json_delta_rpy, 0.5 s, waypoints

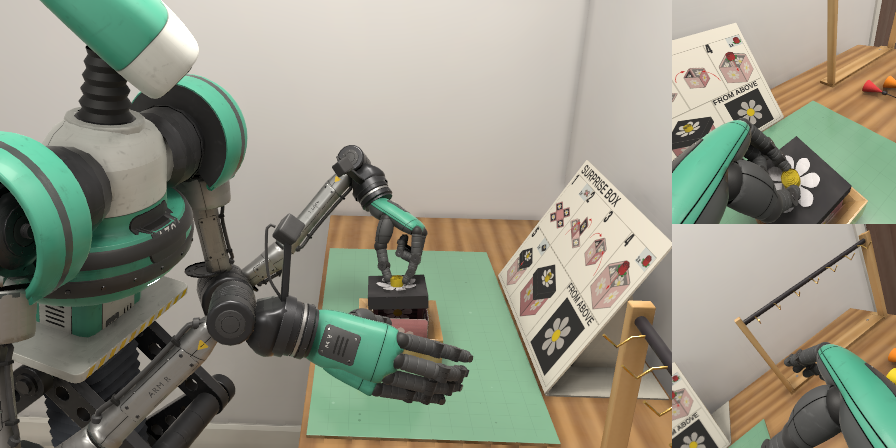R 507 -74 233, 44 80 -40, 88 -48 2, 96, tips 15 -12 123, 21 106 124, 4 106 125, -13 107 122, -28 104 102. L 396 275 137, 7 -46 -89, -99 5 -10, 9, tips 15 -29 124, 15 -61 126, 7 -45 63, -10 -43 56, -22 -42 50. Camera 637 -758 654, -30 88 -37, 94 33 1

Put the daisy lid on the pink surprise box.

{"right": {"position": {"x": -0.1, "y": 0.0, "z": 0.0}}, "left": {"position": {"x": 9.2, "y": -4.8, "z": -17.0}, "rotation": {"roll": 2.1, "pitch": 3.9, "yaw": 0.4}, "grip": 0.00, "thumb": {"thumb_x": 1.2, "thumb_y": -11.6, "thumb_z": -3.0}, "index": {"index_x": 2.0, "index_y": 10.3, "index_z": -3.2}, "middle": {"middle_x": 0.0, "middle_y": 0.0, "middle_z": -0.1}, "ring": {"ring_x": -0.1, "ring_y": -0.3, "ring_z": -0.1}, "little": {"little_x": 0.7, "little_y": 1.0, "little_z": 0.8}}}
